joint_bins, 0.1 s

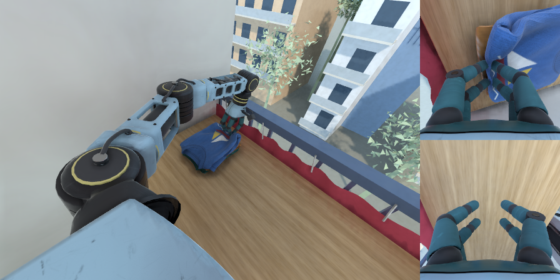R joints 104 76 -104 133 -88 87 51, 355 -258 147, 0 0 -100, -100 -9 0, 35, tips 18 -26 131, 19 26 131, -19 26 131, -19 -26 131. L joints 79 46 -85 49 86 -98 -2, 523 427 72, -27 2 -96, -96 9 27, 0, tips 18 6 131, 19 -10 131, -19 -7 130, -19 9 132. Torso joints 679. Base. Head 50 46. Camera 105 62 580, 44 53 -72, 77 -64 0

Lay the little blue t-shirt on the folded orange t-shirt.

128 128 128 128 128 128 128 81 128 128 128 128 128 128 128 128 128 128 128 128 128 124 127 123 127 127 125 0 128 128 128 128 128 128 128 128 128 128 128 128 128 128 128 128 128 128
